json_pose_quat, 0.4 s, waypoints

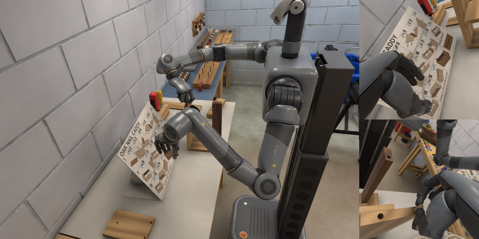R 482 28 293, -4 6 -100, -80 59 7, 0, tips 17 36 107, 25 54 108, 6 45 63, -14 43 56. L 476 320 236, 1 0 -100, -76 65 0, 41, tips 17 -18 123, 26 -75 125, 6 -75 125, -15 -75 121. Base. Camera 189 993 892, 27 -78 -57, -96 -27 -8
{"right": {"position": [0.482, 0.028, 0.293], "rotation": [0.005, 0.450, -0.892, -0.038], "gripper": 0.000, "thumb": [0.017, 0.036, 0.107], "index": [0.025, 0.054, 0.108], "middle": [0.006, 0.045, 0.063], "ring": [-0.014, 0.043, 0.056]}, "left": {"position": [0.476, 0.320, 0.236], "rotation": [0.002, -0.421, 0.907, -0.001], "gripper": 0.041, "thumb": [0.017, -0.018, 0.123], "index": [0.026, -0.075, 0.125], "middle": [0.006, -0.075, 0.125], "ring": [-0.015, -0.075, 0.121]}, "base": [0.000, 0.000, 0.000]}

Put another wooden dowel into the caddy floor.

{"right": {"position": [0.482, 0.028, 0.292], "rotation": [0.006, 0.450, -0.892, -0.038], "gripper": 0.003, "thumb": [0.017, 0.032, 0.107], "index": [0.025, 0.058, 0.108], "ring": [-0.013, 0.043, 0.056]}, "left": {"thumb": [0.017, -0.017, 0.123]}}
